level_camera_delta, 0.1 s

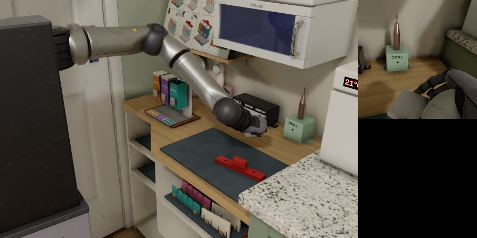R 222 521 1002, 0 75 66, 100 0 0, 26, tips 13 12 105, 13 64 105, 5 37 53, -8 35 47. Base. Camera 1365, 0 43 90, 100 1 0

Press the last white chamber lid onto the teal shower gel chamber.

R454479556500487500485t502524495i503477494m500500500r500501500 B500500500
